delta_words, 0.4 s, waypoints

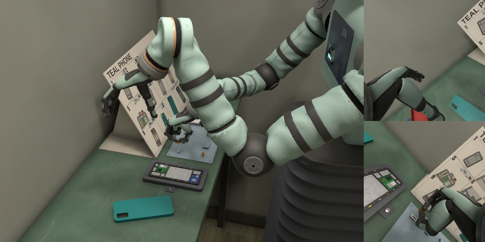R -5 652 977, 1 100 1, -96 1 28, 0, tips 15 29 91, 15 48 92, 6 37 56. L -106 411 729, 0 100 0, 99 0 -11, 81, tips 13 10 103, 18 -89 104, 3 -90 105. Base. Camera 695, 1 51 86, 100 -1 0

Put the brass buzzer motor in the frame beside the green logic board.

R left 28 near 88 cw 1 close 1t501507497i501494497m500501497 L near 1 B500500500
